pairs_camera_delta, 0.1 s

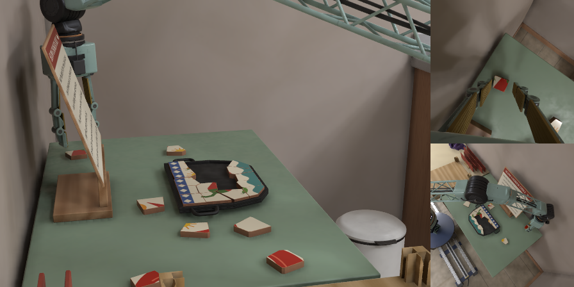R -367 -23 1673, 3 96 29, 80 -20 56, 65. Base. Camera 539, -1 -95 -30

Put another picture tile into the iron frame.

position x=-3 y=+2 z=+1 rotation rx=+0.3 ry=-0.2 rz=+1.1 | base forward=+0 left=+0 turn_left=+0.0
